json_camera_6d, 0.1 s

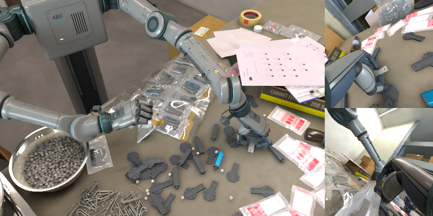R -27 25 903, 84 23 50, 51 -65 -55, 0, tips 17 40 104, 20 51 102, 7 32 70, -8 29 64, -17 31 56. L 290 124 924, 0 76 66, -95 -20 24, 8, tips 18 -29 104, 18 -67 105, 6 -36 86, -9 -32 78, -18 -32 70. Camera 1562, -5 -67 -74
{"right": {"position": [-0.027, 0.025, 0.903], "rotation": [-0.196, -0.719, 0.666, 0.514, -0.654, -0.555], "gripper": 0.000, "thumb": [0.017, 0.040, 0.104], "index": [0.020, 0.051, 0.102], "middle": [0.007, 0.032, 0.070], "ring": [-0.008, 0.029, 0.064], "little": [-0.017, 0.031, 0.056]}, "left": {"position": [0.290, 0.124, 0.924], "rotation": [-0.314, 0.623, -0.716, -0.949, -0.203, 0.240], "gripper": 0.008, "thumb": [0.018, -0.029, 0.104], "index": [0.018, -0.067, 0.105], "middle": [0.006, -0.036, 0.086], "ring": [-0.009, -0.032, 0.078], "little": [-0.018, -0.032, 0.070]}}

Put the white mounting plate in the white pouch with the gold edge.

{"right": {"position": [-0.027, 0.026, 0.903], "rotation": [-0.196, -0.720, 0.666, 0.514, -0.654, -0.555], "gripper": 0.000, "thumb": [0.020, 0.053, 0.096], "index": [0.023, 0.041, 0.094], "middle": [0.007, 0.032, 0.070], "ring": [-0.009, 0.029, 0.062], "little": [-0.017, 0.031, 0.057]}, "left": {"position": [0.290, 0.126, 0.925], "rotation": [-0.314, 0.623, -0.716, -0.949, -0.202, 0.240], "gripper": 0.008, "thumb": [0.018, -0.029, 0.104], "index": [0.018, -0.067, 0.105], "middle": [0.006, -0.036, 0.086], "ring": [-0.009, -0.032, 0.078], "little": [-0.018, -0.032, 0.071]}}
